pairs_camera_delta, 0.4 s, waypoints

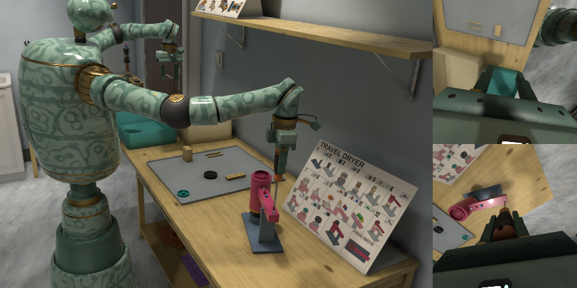R 180 64 1121, -4 92 38, 7 38 -92, 33. L -211 -298 1778, -3 93 37, -89 14 -43, 50. Base. Camera 792, 3 -93 -38

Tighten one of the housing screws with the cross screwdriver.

R: position x=-1 y=-1 z=+3 rotation rx=+1.9 ry=-50.9 rz=-20.7 grip=-10 | L: position x=+0 y=+0 z=+0 | base forward=+0 left=+0 turn_left=+0.0
